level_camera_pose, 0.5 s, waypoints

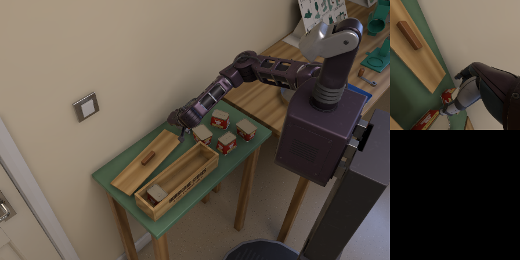R -59 1049 977, 22 91 34, -84 0 55, 49, tips 13 -4 104, 13 78 107, 5 37 62, -9 33 56, -18 32 51. Base. Camera 2039, 0 74 68, 100 0 0
R485762494522591534416500555049t500500500i500500500m500500500r500500500l500500500 B500500500

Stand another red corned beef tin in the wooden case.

R492766520530593521444500583049i500503499
